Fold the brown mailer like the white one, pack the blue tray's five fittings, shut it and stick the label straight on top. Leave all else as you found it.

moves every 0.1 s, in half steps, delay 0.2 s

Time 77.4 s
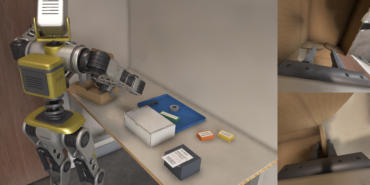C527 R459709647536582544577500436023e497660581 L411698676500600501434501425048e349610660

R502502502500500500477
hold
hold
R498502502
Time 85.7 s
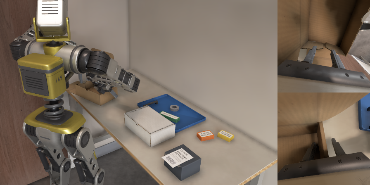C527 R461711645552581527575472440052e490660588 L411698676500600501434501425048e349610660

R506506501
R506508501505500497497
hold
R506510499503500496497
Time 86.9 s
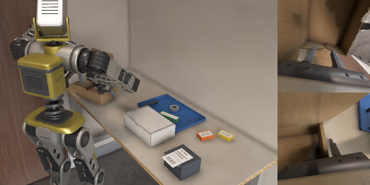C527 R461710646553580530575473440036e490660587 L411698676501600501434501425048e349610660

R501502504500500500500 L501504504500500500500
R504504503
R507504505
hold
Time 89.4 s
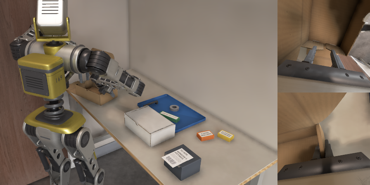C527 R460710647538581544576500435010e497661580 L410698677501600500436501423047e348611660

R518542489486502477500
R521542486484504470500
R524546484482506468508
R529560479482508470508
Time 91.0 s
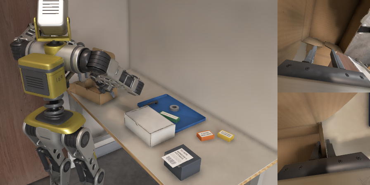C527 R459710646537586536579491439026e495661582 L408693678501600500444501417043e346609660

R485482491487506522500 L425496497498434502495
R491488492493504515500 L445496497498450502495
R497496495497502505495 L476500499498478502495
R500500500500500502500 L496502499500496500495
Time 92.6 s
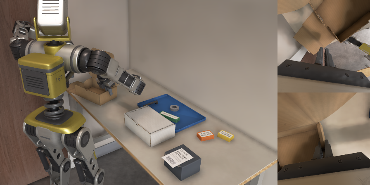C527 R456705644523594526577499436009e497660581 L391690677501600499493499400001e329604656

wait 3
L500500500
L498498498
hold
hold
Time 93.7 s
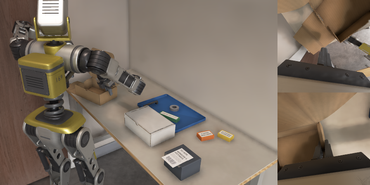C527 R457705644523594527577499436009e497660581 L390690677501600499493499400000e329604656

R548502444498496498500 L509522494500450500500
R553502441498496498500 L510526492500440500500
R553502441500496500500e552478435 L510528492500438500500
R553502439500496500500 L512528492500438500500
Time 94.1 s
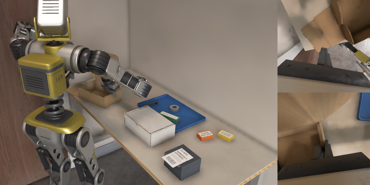C527 R465705634522594527579499438009e504659572 L392693676500600499518499402000e330605656

R551502441 L512526492500438500500e515508505
R540502453498498498500 L510526492500438498500e517510505
R531502467 L510526492500442500500e513512505
R518502483 L505518495500464500500e506506501
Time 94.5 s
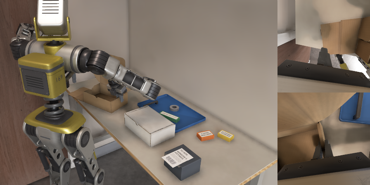C527 R476705621521594528580499440009e515654557 L394699674501600499561499421000e333608657

hold
hold
hold
R500502500500498500521
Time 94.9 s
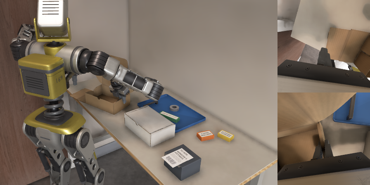C527 R479705618522594528581499441009e518652552 L395702673501600499577499436000e335609658

hold
R500500500500500500500
hold
R498494500
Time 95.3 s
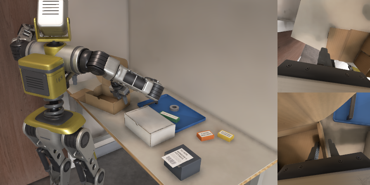C527 R479705618521594528581499442030e518652551 L395702674501600499577499436000e335609658

R491460496
R478428496
R462440519493500503500e485498556
R447474549489502506540e465512583
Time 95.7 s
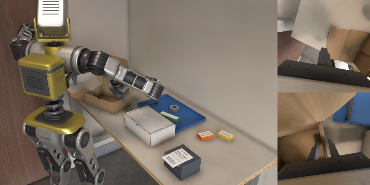C527 R477699617521594528581499441030e518651552 L395702673501600499577499436000e335609658

R445510562488502508500
R450538557490500508500 L498506500
R471566535 L496530501
R489586512e490516498 L493556503e504542501
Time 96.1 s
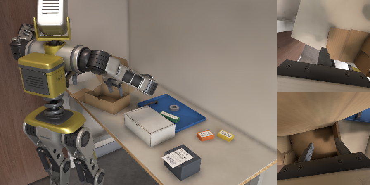C527 R466696627517596521580498441070e512653567 L395702674501600499577499436000e336609658

R498578502500500500500e490522488 L495558503e500550498
R502558500 L497542505e500538498
R500544498 L497522504
R500532500
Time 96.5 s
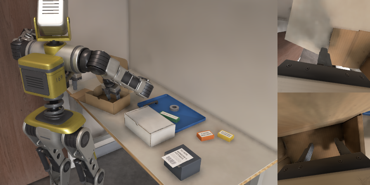C527 R464712630516597519581498441070e507658570 L394713674501600499577499436000e336616658

R502532498
hold
hold
hold
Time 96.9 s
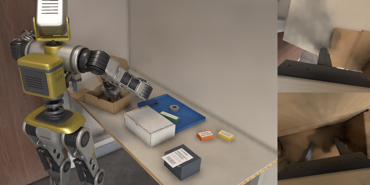C527 R464714630516597521581500441069e506660568 L394714674501600500577499436000e336618658

hold
hold
L501502504
hold
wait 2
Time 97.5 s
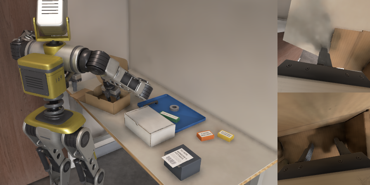C527 R464714630516597521581500441069e506660568 L394714674501600500577499436000e336619658

L504508503
L506512501500500502500
L513510496
L516504493502500498500
L516500493509502485500
L509494498515500475500
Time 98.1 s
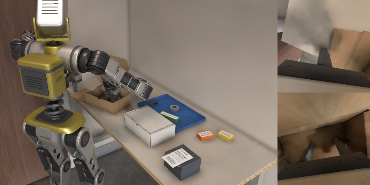C527 R464714630516597521581500441069e506660568 L394716674500600500577500436000e338619658

L507490497516498469500
L509486498511498465500
L509484496499496465500
L511482494489492465500e457496481
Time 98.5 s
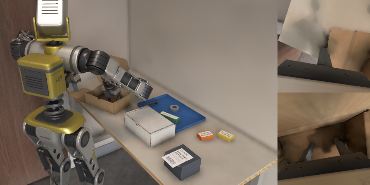C527 R464714630516597521581500441069e506660568 L396714673515598511577495436000e330619656

L514482491482490468500e465498483
L518480489481492472500
L523478486484496478500
L528478483486500487500
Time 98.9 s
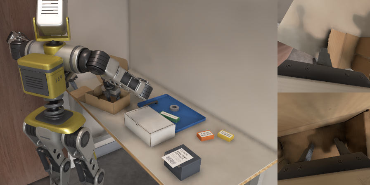C527 R464714630516597521581500441069e506660568 L397710672539592508577473442000e319619652

L533480478495502495500
L538486475502502502500
L535492476505500507500
L535498478506500511500
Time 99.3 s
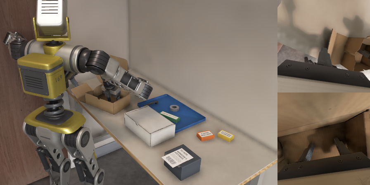C527 R464714630516597521581500441069e506660568 L401705669547588502574461446000e317619650

L535502478506500511500e543492521
L532500482506500509500e537492518
L525486487510498502500
L523470488511498494512
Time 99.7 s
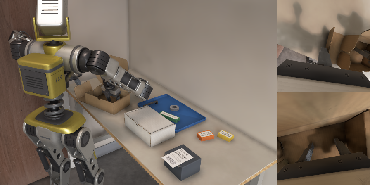C527 R464714630516597521581500441069e506660568 L408704664541591506577469444000e324617654

L520464490509496487500
L525470487507494483524
L530478484508494481500
L532484482507496483512
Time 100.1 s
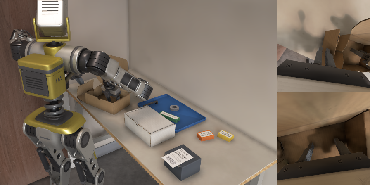C527 R464714630516597521581500441069e506660568 L412698661543589514577471444012e324616654

L533492480502498488500
L535498478496500491512
L538506475493500493500
L540512475493500493509
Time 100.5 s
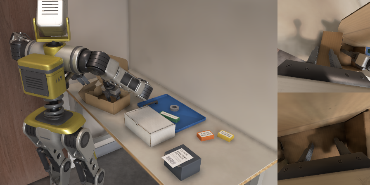C527 R464714630516597521581500441069e506660568 L418694657553582520576465445036e323621653

L540516473495500495500
L542518474496500497500e539520510
L538516481
L530510492501502504500
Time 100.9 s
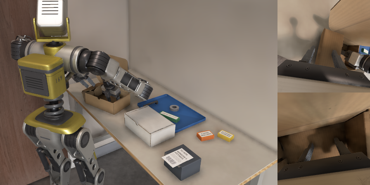C527 R464714630516597521581500441069e506660568 L427695650558580517573458446056e329626655

L527514499504502509500
L524522505509500514500
L516530511514500521500
L509532516519500526495
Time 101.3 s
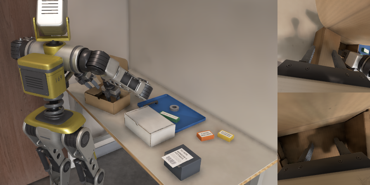C527 R464714630516597521581500441069e506660568 L433697647556581517574461445056e338628657

L506530520521498527500
L504528521520498522488
L502526523521500518500e549500500
L500524520521500516490e543502498
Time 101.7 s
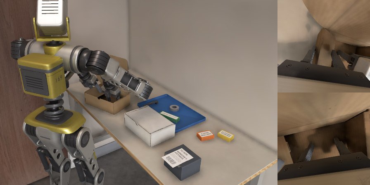C527 R464714630516597521581500441069e506660568 L436703649541586529579482442052e351630658

L498518520517498507500
L496516518510500500489
L492516519507500495500
L492516519507500495500
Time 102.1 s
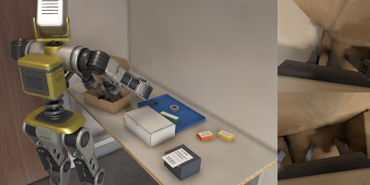C527 R464714630516597521581500441069e506660568 L436707653532585542581499441033e359631657

L493512517504498499477
L496508511
hold
hold
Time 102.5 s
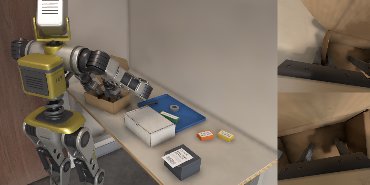C527 R464714631516597521581500441069e506660568 L434709655534582546580500441010e357633657

hold
hold
hold
hold
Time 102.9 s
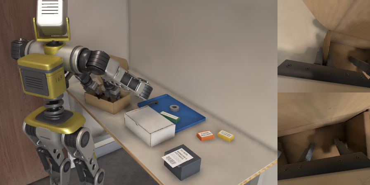C527 R464714631516597521581500441069e506660568 L434709655534582546581500441008e357633657

hold
hold
L501518504498500498508
L499530504500500500500
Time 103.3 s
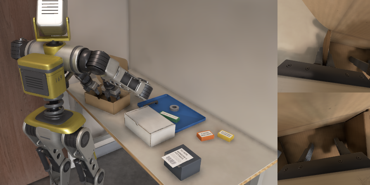C527 R464714631516597521581500441069e506660568 L434709655534582546581500441008e357633657

L497538504502500502500
L495542505503500507500
L492544509510500512508
L487544512515500519500
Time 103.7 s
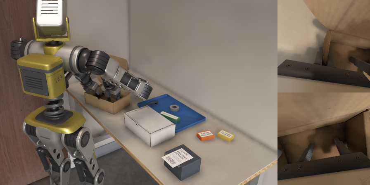C527 R464714631516596521581500441069e506660568 L434710655534582547581501441009e357634657

L485542515516498522508e540514492
L480544516520496524500
L476558520518492524508
L473568521516490520508
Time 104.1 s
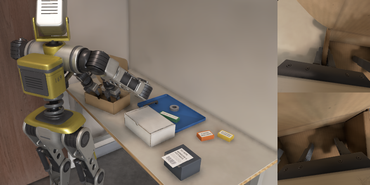C527 R464714631516596521581500441069e506660568 L434711655530582549578509438013e360633657

R503504505498500500500 L503506507498500500508
hold
R503506505500500500500
hold
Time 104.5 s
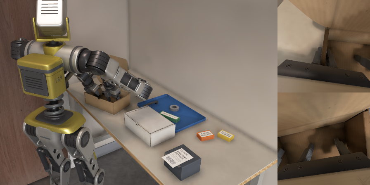C527 R464714631516597521581500441070e506660568 L434711655526583549576513437016e361633657

hold
L498506500504500501519
hold
R498498498 L500506500502498500500
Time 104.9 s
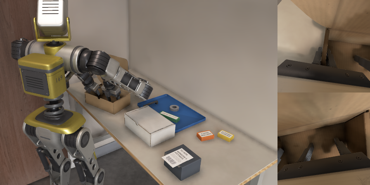C527 R464714631516596521581500441070e506660568 L434711656527583549576513437015e361632657

R495462493 L497500504496492499500
R492420488 L495490505490488498500
R493402486 L490460488483492495500e476470509
R496404481 L484430466480498490497e459456512
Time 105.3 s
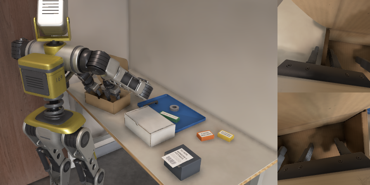C527 R463711631516597521581500441070e506659569 L434710657525583549578513438034e361632657

R518426463498504502500 L479414471487498493500e457450512
R544454445495508503500e549460461 L475414485e464448509
R565478431493510507500e565446431 L451436498495498503500e444454503
R574494425493510507500e560448406 L420462511493496505500e418464494
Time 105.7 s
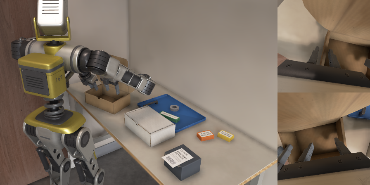C527 R464691625515597521580500440070e510654570 L430697652527587540581502441031e354624659

R577500430493510507500e550448394 L402480519493494505500e399472486
R580500438493510507500 L398490522493494505500e395478475
R588500458493512507500 L400494523493494507500
R596502476493512507500e515452425 L408494520493494507500
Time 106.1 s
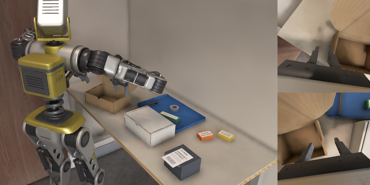C527 R479688610512598515575501434070e523642551 L415687654524590537582501443031e337615658

R604504492493510507500 L442496513
R608502501493510505500
R606500513493512505500
R593500527493512507470
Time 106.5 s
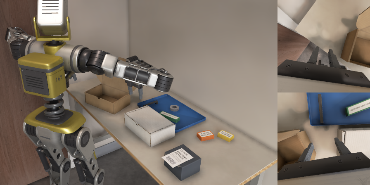C527 R500688603507599509570501428070e527631534 L396685658520592534584502446031e318612651

R558502556493512507500
R525506580493512507500
R505526576495508505500
R497546556498506502500
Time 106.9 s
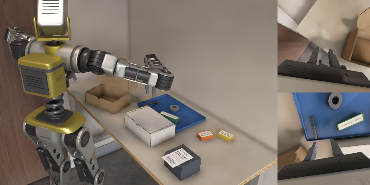C527 R519688610502600503563501422040e527631537 L396685658519592534584502446031e318612651

R496562530
R498564510
R500542500500500500500
hold
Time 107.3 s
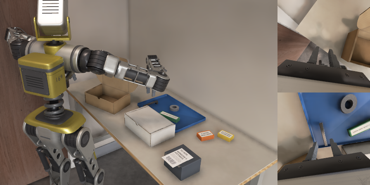C527 R520696622500600500559500419040e524640551 L396685658519592534584502446031e318612651

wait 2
R500500500
hold
L498500498
R498500498
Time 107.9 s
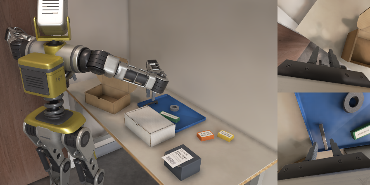C527 R520702622500600500559500419040e523642551 L396685658519592534584502446031e318612651

hold
R500500500
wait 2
R504528499
R507554497500502500500
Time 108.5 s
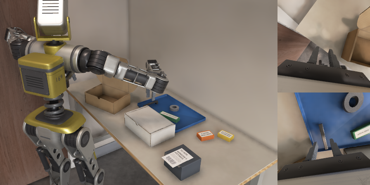C527 R520702622500600500559500419040e523642551 L396685658519592534584502446031e318612651

R505562497
R504552501
R500530500
hold
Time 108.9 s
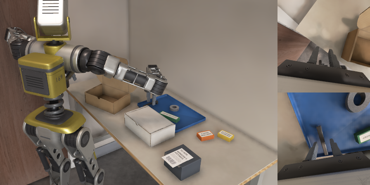C527 R521711622500600499558500419040e522645551 L396685658519592534584502446031e318612651

hold
R500500500500500500496
hold
R500500500500500500496
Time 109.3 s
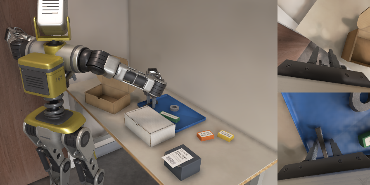C527 R521715622500600500558500419040e521646551 L396685658519592534584502446031e318612651

R500500500500500500496
R500500500500500500496
R500500500500500500496
R500500500500500500496
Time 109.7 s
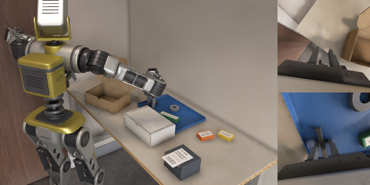C527 R521715622500600500558500419032e521646551 L396685658519592534584502446031e318612651

R500500500500500500496
R500500500500500500496
R500500500500500500496
R500500500500500500496
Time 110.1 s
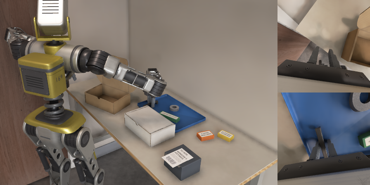C527 R521715622500600500558500419024e521646551 L396685658519592534584502446031e318612651

R500500500500500500496
R500500500500500500496
R500500500500500500496
R500500500500500500496
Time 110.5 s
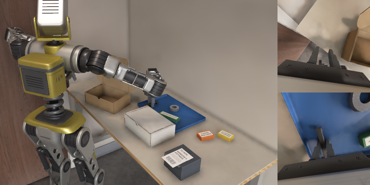C527 R521715622500600500558500419016e521646551 L396685658519592534584502446031e318612651

hold
R500500500500500500496
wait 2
R500462500500496500500e511480498
R500422500500488500500e520464494
R500400498500472500500
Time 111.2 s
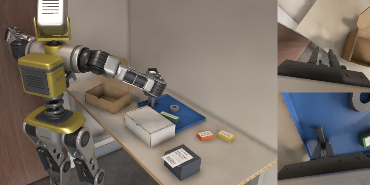C527 R520714622500600499558500419013e521646551 L396685658519592534584502446031e318612651

R500400492500456500500
R501414465500446500500
R499436434498442500500
R484462417500440500500
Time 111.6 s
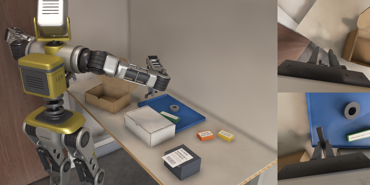C527 R521693620500600500577500436013e525638549 L396685658519592534584502446031e318613651

R460486416500442500500
R429498439498444502500
R405500465498446502500
R390502478500446500500
